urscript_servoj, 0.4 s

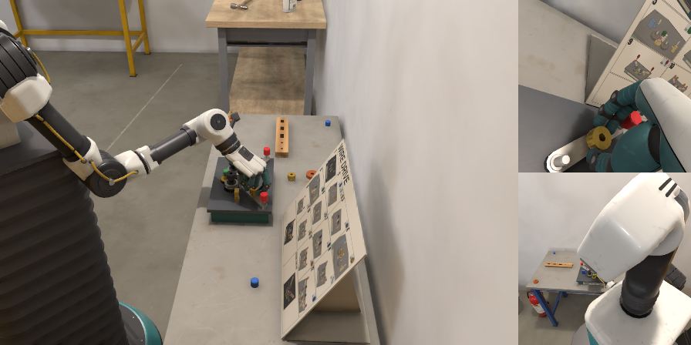R joints 19 3 80 -30 -81 63, 508 -347 888, 1 -1 -100, 45 -89 1, 24, tips 15 28 124, 24 66 125, 6 66 124, -10 43 56, -22 42 51. Torso joints 443. Base. Camera -205 -1175 1696, 55 62 -57, 75 -67 0
servoj([0.3348, 0.0576, 1.3884, -0.5290, -1.4097, 1.0978])
rq_move(192)
set_thumb([0.015, 0.028, 0.124])
set_index([0.024, 0.066, 0.125])
set_middle([0.006, 0.066, 0.124])
set_ring([-0.010, 0.043, 0.056])
set_little([-0.022, 0.042, 0.051])
set_torso([0.443])
set_base([0.000, 0.000, 0.0000])

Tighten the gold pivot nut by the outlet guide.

servoj([0.2037, 0.2329, 1.6075, -0.0047, -1.1995, 0.3931])
rq_move(181)
set_thumb([0.015, 0.026, 0.124])
set_index([0.024, 0.068, 0.125])
set_middle([0.006, 0.068, 0.125])
set_ring([-0.010, 0.041, 0.060])
set_little([-0.022, 0.041, 0.054])
set_base([0.000, 0.000, 0.0002])
